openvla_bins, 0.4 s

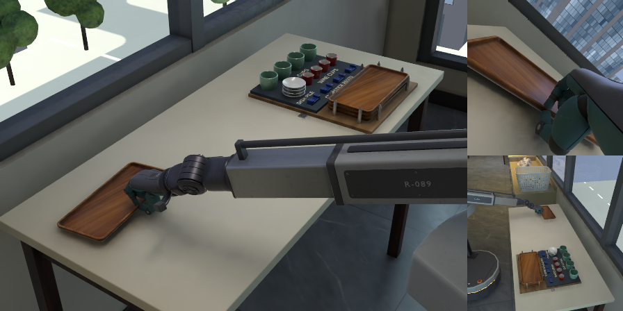R -226 126 1484, -24 69 68, -78 -55 29, 0, tips 17 40 103, 20 54 102, 7 32 73, -8 28 67, -17 30 59. Base. Camera 1755, -2 -83 -56

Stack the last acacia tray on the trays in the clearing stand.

132 101 115 140 118 142 0 128 129 127 128 127 127 128 128 127 128 128 127 127 129 126 128 128 128
